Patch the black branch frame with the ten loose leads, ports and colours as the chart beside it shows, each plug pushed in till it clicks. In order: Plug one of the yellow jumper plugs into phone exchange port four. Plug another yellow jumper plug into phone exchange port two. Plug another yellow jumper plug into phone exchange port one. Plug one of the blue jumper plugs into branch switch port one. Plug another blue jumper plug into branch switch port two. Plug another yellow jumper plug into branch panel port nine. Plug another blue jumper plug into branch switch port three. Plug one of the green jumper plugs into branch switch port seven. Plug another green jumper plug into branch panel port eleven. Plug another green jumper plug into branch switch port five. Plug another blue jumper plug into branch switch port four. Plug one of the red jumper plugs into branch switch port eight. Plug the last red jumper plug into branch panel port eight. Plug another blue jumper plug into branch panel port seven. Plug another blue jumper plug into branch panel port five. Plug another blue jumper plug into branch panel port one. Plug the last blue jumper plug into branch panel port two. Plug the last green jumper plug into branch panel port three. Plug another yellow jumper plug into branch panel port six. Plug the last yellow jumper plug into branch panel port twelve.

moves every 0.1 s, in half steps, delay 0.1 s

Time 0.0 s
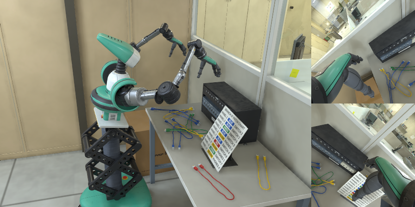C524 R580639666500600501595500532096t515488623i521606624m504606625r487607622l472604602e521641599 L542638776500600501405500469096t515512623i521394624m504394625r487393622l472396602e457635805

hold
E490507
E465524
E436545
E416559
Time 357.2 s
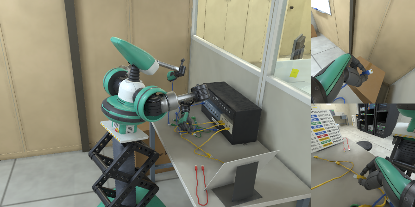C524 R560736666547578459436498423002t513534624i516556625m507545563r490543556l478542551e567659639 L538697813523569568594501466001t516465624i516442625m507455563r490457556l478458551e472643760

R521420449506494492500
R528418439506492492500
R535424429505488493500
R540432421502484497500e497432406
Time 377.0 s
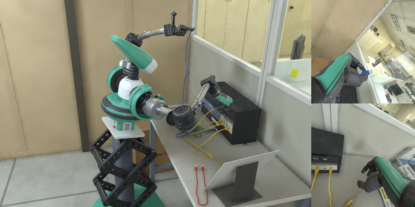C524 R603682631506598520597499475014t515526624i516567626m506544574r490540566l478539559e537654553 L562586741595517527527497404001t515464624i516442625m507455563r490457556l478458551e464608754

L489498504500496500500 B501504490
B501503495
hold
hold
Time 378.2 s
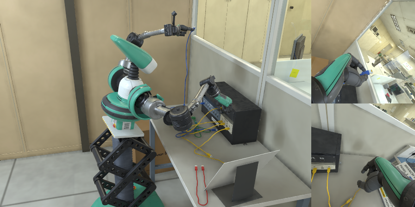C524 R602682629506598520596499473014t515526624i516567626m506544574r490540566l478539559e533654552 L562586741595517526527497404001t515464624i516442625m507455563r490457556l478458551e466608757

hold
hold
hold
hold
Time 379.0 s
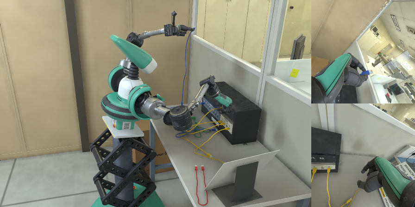C524 R602682629506598520596499473014t515526624i516567626m506544574r490540566l478539559e533654552 L562586741595517526527497404001t515464624i516442625m507455563r490457556l478458550e466608757

hold
hold
hold
hold
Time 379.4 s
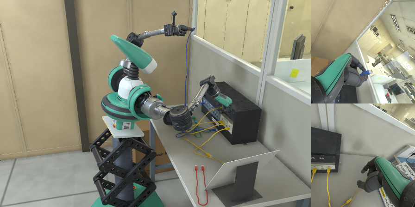C524 R602682629506598520596499473014t515526624i516567626m506544574r490540566l478539559e533654552 L562586741595517526527497404001t515464624i516442625m507455563r490457556l478458550e466608757

hold
hold
hold
hold
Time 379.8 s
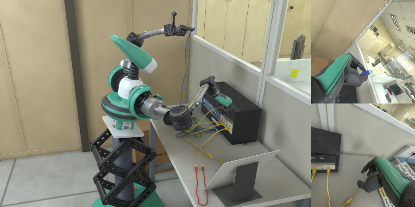C524 R602682629506598520596499473014t515526624i516567626m506544574r490540566l478539559e533654552 L562586741595517526527497404001t515464624i516442625m507455563r490457556l478458550e466608757

hold
hold
hold
hold
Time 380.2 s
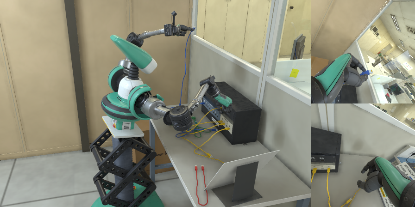C524 R602682629506598520596499473014t515526624i516567626m506544574r490540566l478539559e533654552 L562586741595517526527497404001t515464624i516441625m507455563r490457556l478458550e466608757

hold
L499500506
L500500515
L500500524500498500500
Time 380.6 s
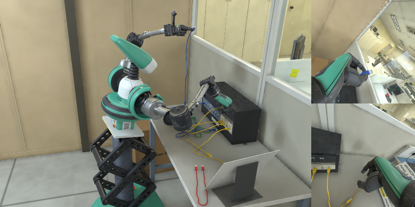C524 R602682629506598520596499473014t515526624i516567626m506544574r490540566l478539559e533654552 L562586742595517526527497404001t515464624i516441625m507455563r490457556l478458550e465608757

L501500531
L502500538500496500500
L504500548500496500500
L504500557500496500500
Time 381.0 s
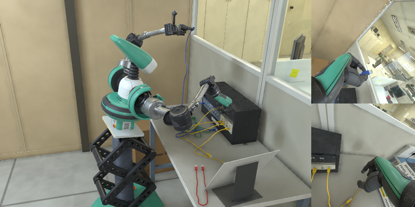C524 R602682629506598520596499473014t515526624i516567626m506544574r490540566l478539559e533654552 L562586749594517528529497404001t515464624i516442625m507455563r490457556l478458551e464610759

L506502564500494500500
L510504569500494500500
L518504570500494500500
L526506573
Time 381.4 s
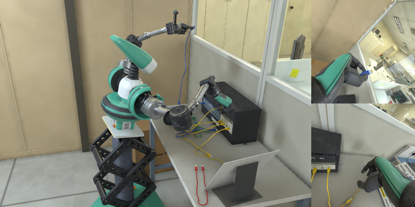C524 R602682629506598520596499473014t515526624i516567626m506544574r490540566l478539559e533654552 L564587762593518531532497405001t515464624i516441625m507455563r490457556l478458550e463613763

L533508577501494498500
L540510580501494498500
L545512578500494500500
L548512577500496500500
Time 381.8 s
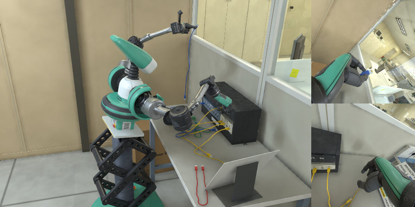C524 R602682629506598520596499473014t515526624i516567626m506544574r490540566l478539559e533654552 L571589779592517535536498407001t515464624i516442625m507455563r490457556l478458550e465616766

L550512578501496498500
L551514572501496498500e533508491
L550514563501496498500
L549510551
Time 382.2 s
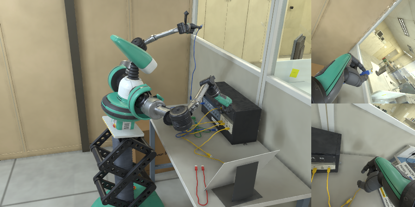C524 R602682629506598520596499473014t515526624i516567626m506544574r490540566l478539559e533654552 L582592794591517538539497408001t515464624i516442625m507455563r490457556l478458550e472619765

L548510544500498500500
L548510535500498500500
L547512526
L544512518
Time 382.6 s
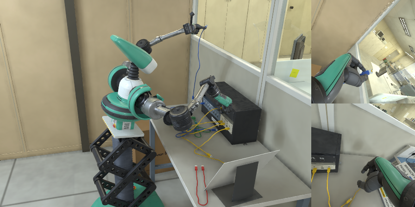C524 R602682629506598520596499473014t515526624i516567626m506544574r490540566l478539559e533654552 L592594804590517539540497408001t515464624i516442625m507455563r490457556l478458550e481621761

L542510513
L535506510
L528506506
L520504505
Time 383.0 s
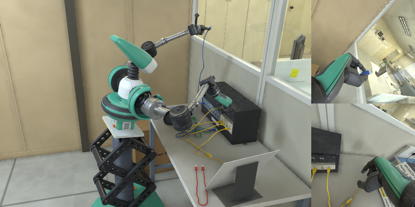C524 R602682629506598520596499473014t515526624i516567626m506544574r490540566l478539559e533654552 L600597807590517539540498408001t515464624i516442625m507455563r490457556l478458550e490624755

L514502504
hold
L502500501
hold
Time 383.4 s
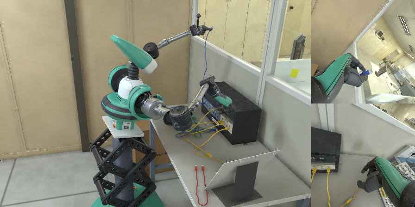C524 R602682629506598520596499473014t515526624i516567626m506544574r490540566l478539559e533654552 L603597807591517539540498408001t515464624i516442625m507455563r490457556l478458550e494625752

hold
hold
hold
hold
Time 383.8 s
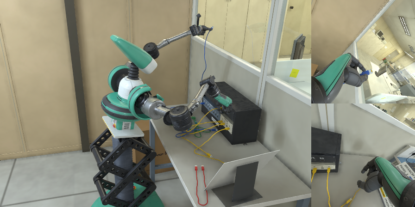C524 R602682629506598520596499473014t515526624i516567626m506544574r490540566l478539559e533654552 L603597807591517539540498408001t515464624i516442625m507455563r490457556l478458550e494625752

hold
hold
hold
Lt504478492i504523490
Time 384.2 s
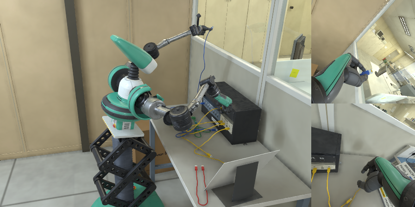C524 R602682629506598520596499473014t515526624i516567626m506544574r490540566l478539559e533654552 L603597807591517539540498408001t515464624i516441625m507455563r490457556l478458550e494625752

hold
hold
hold
hold
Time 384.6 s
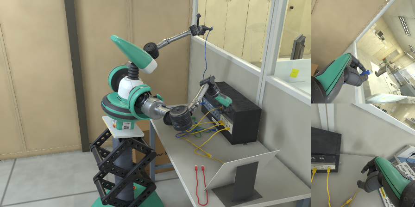C524 R602682629506598520596499473014t515526624i516567626m506544574r490540566l478539559e533654552 L603597807591517539540498408001t516465624i516442625m507455563r490457556l478458550e494625752

hold
hold
hold
hold
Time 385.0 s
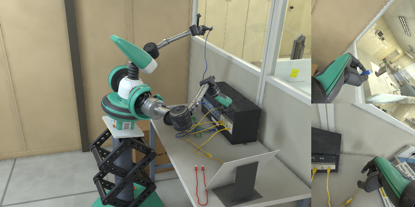C524 R602682629506598520596499473014t515526624i516567626m506544574r490540566l478539559e533654552 L603597807590517539540498408001t516465624i516442625m507455563r490457556l478458550e494625752

hold
hold
hold
hold
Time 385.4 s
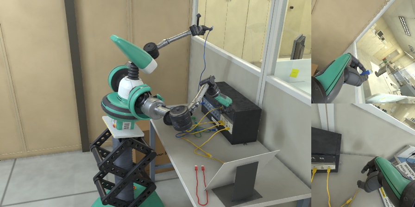C524 R602682629506598520596499473014t515526624i516567626m506544574r490540566l478539559e533654552 L603597807590517539540498408001t516465624i516442625m507455563r490457556l478458550e494625752

hold
hold
hold
hold
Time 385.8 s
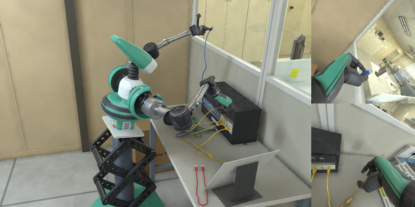C524 R602682629506598520596499473014t515526624i516567626m506544574r490540566l478539559e533654552 L603597807591517539540498408001t516465624i516442625m507455563r490457556l478458550e494625752

hold
hold
hold
hold
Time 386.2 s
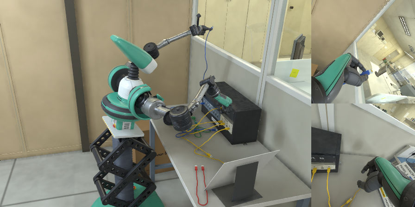C524 R602682629506598520596499473014t515526624i516567626m506544574r490540566l478539559e533654552 L603597807591517539540498408001t516465624i516442625m507455563r490457556l478458550e494625752

hold
hold
hold
hold
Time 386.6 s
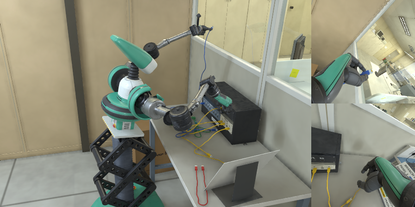C524 R602682629506598520596499473014t515526624i516567626m506544574r490540566l478539559e533654552 L603597807590517539540498408001t516465624i516442625m507455563r490457556l478458550e494625752

hold
hold
hold
hold
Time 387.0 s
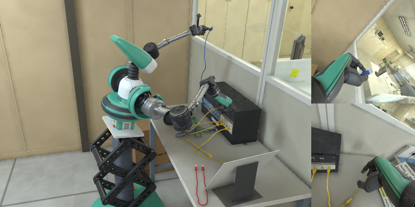C524 R602682629506598520596499473014t515526624i516567626m506544574r490540566l478539559e533654552 L603597807590517539540498408001t516465624i516442625m507455563r490457556l478458550e494625752

hold
hold
hold
hold
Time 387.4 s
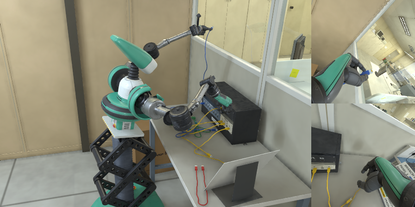C524 R602682629506598520596499473014t515526624i516567626m506544574r490540566l478539559e533654552 L603597807591517539540498408001t516465624i516442625m507455563r490457556l478458551e494625752

L500508496
L499520488
L489536482500500504500
L476550476497500505500
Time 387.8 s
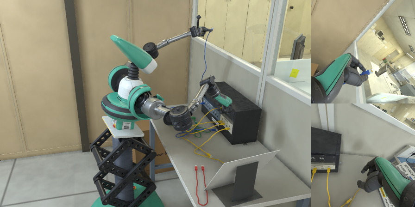C524 R602682629506598520596499473014t515526624i516567626m506544574r490540566l478539559e533654552 L603600806590517539540498408001t516465624i516442625m507455563r490457556l478458550e493625753

L457562469496500509500
L442570464494500513500
L429574463493502515500
L425578463492502516500
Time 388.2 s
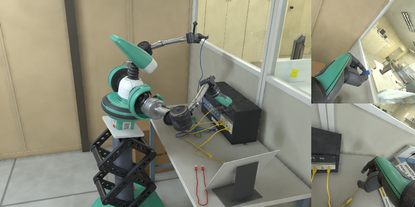C524 R602682629506598520596499473014t515526624i516567626m506544574r490540566l478539559e533654552 L593614799589524539540498408001t516465624i516442625m507455563r490457556l478458550e482626764

L426582466494502517500
L427588466494502517500e437516537
L431596468493502515500e441520532
L432600466493502515500
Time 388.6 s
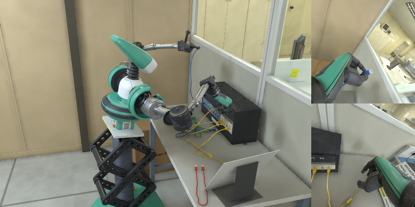C524 R602682629506598520596499473014t515526624i516567626m506544574r490540566l478539559e533654552 L578631792586535536539499408001t516465624i516442625m507455563r490457556l478458550e468629773

L435606468493502515500
L435606470495502515500
L435608470495502515500
L437608469492502516500e466530517
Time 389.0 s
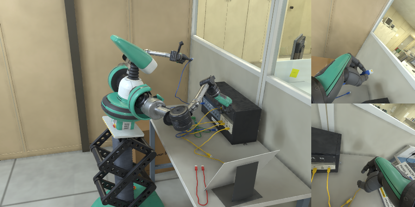C524 R602682629506598520596499473014t515526624i516567626m506544574r490540566l478539559e533655552 L564653785583544534538499407001t516465624i516442625m507455563r490457556l478458550e458635779

L452606465492502516500e484522510
L472604461493502519500e506514505
L499602455493504521500
L525598450491504524500
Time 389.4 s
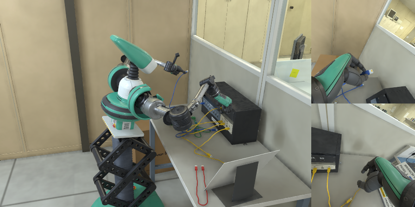C524 R602682629506598520596499473014t515526624i516567626m506544574r490540566l478539559e533654552 L555675777578555530536499407001t516465624i516442625m507455563r490457556l478458550e455640782

L549594446492504527500
L564590443492506527500
L569590441490506526500
L569590441490506526500
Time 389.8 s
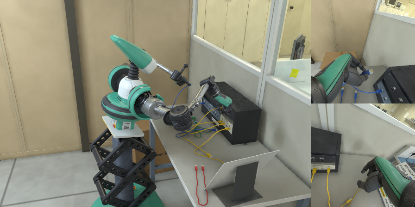C524 R602682629506598520596499473014t515526624i516567626m506544574r490540566l478539559e533654552 L565695766568570524533500406001t516465624i516442625m507455563r490457556l478458550e472642777

L566588449493506525500
L560584460494504523500
L554578474493504519500
L550574488493504515500e551534462
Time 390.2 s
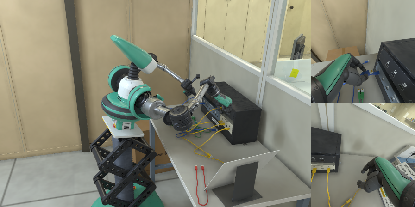C524 R602682629506598520596499473014t515526624i516567626m506544574r490540566l478539559e533654552 L578714756555582518531501405001t516465624i516442625m507455563r490457556l478458550e491648768

L539564502496504509500
L532552508498502508500
L522536510
L515522507499500502500
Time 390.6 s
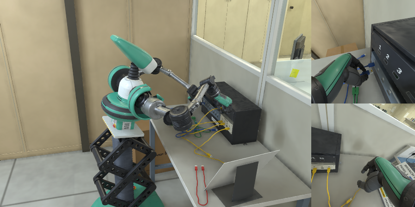C524 R602682629506598520596499473014t515526624i516567626m506544574r490540566l478539559e533654552 L586727756548586515529501404001t516465624i516442625m507455563r490457556l478458550e500655761

Lt502478491
L501500503
hold
hold
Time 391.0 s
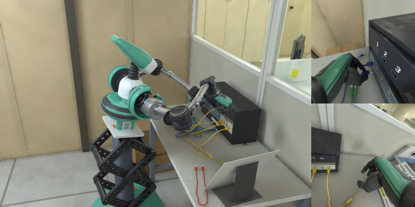C524 R602682629506598520596499473014t515526624i516567626m506544574r490540566l478539559e533654552 L587729756548586515529500404001t516465624i516442625m507455563r490457556l478458550e501657760

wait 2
L503500497503504499500
L508500497507506499500
L512500499
L510500502503502499500
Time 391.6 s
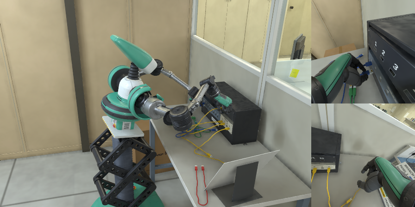C524 R602682629506598520596499473014t515526624i516567626m506544574r490540566l478539559e533654552 L588729756549586516526503404001t516465624i516442625m507455563r490457556l478458550e502657759

L510500502
L509500504
L510498502
L508498502
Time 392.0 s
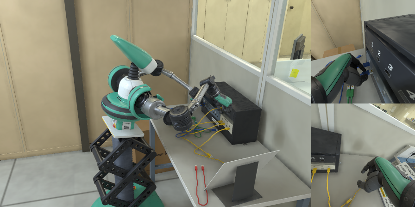C524 R602682629506598520596499473014t515526624i516567626m506544574r490540566l478539559e533654552 L590730757549585516526503403001t516465624i516442625m507455563r490457556l478458550e503657758

L508500502
L508500502
L508500502
hold
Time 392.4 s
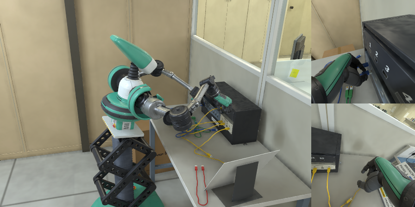C524 R602682629506598520596499473014t515526624i516567626m506544574r490540566l478539559e533654552 L591729757549585516526503403001t515464624i516442625m507455563r490457556l478458550e503658757

L504500500
hold
L504500500t505474489i505526488
L511500501498496499500t505471487i505529486
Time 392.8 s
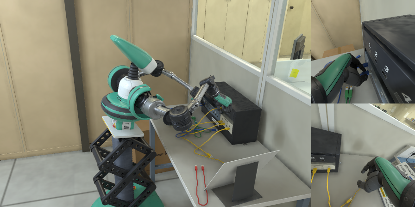C524 R602682629506598520596499473014t515526624i516567626m506544574r490540566l478539559e533654552 L592729757549585516526503404001t514464624i516441625m507455563r490457556l478458550e504658757

L520502500495490497500t506471486i506529485
L524502500493488497500
L526502501493490497500i506530485
L528502502495492497500
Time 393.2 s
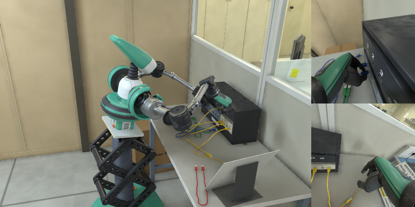C524 R602682629507598520596499473014t515526624i516567626m506544574r490540566l478539559e533654552 L594729757549585517532500405000t513463623i516440625m507455563r490457556l478458550e505659755

L526504501495492497500
L526504501t506473487
L523504502496496498500
L522504501
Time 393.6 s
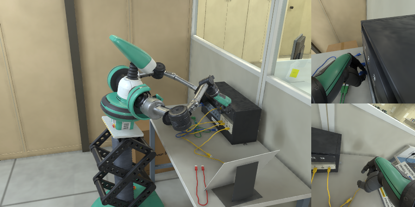C524 R601681629507598520596499473014t515526624i516567626m506544574r490540566l478539559e533654552 L596729757549586517538497407000t508460622i515439626m507455563r490457556l478458550e507661752

hold
hold
hold
L507506499t506487496i503518494
L500506496t501500500i500501500
